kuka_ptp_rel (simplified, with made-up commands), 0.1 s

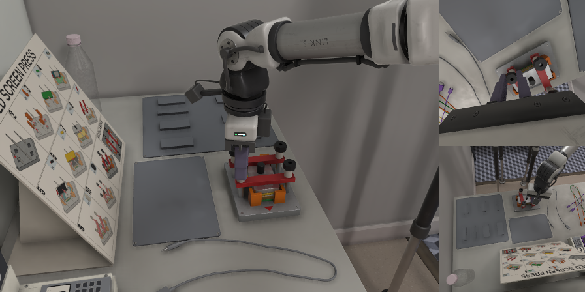R joints -77 102 105 120 86 71 -39, 635 142 831, 0 0 -100, -3 -100 0, 21. Torso joints 624. Base. Camera 619 706 1268, 8 -82 -57, -100 -10 0

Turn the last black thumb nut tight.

PTP_REL {A1 -0.24, A2 -0.25, A3 -0.17, A4 0.10, A5 0.19, A6 0.01, A7 11.99}
GRIP(11.1)
